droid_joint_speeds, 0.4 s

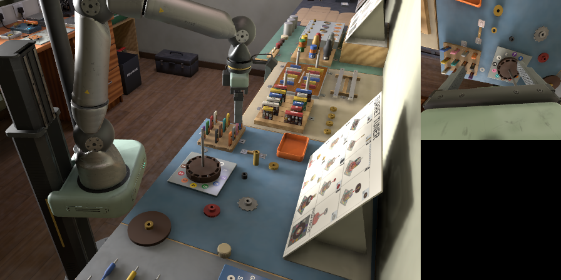R joints -18 5 -13 103 1 71 5, 463 45 192, 0 0 -100, 0 -100 0, 110. Torso joints 370. Base. Camera 433 -862 703, -5 82 -57, 100 5 -1

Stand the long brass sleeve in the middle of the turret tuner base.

[0.03, 0.14, -0.01, -0.08, 0.03, 0.03, -0.05, 0.27, 0.000, 0.000, 0.000, 0.000]
